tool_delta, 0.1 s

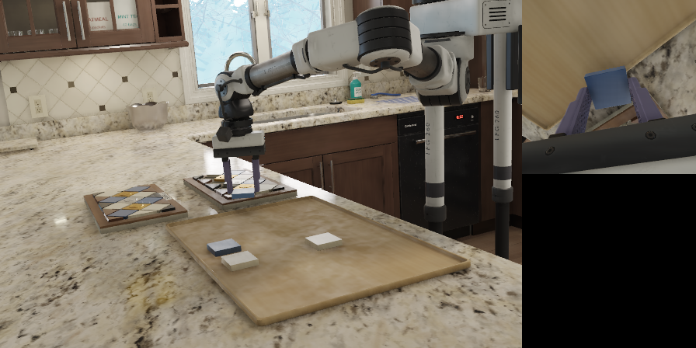R -64 283 1206, 0 100 0, -100 0 7, 49. Base. Camera 348, -2 21 98, 100 9 0

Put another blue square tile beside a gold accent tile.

R445514501500500513494
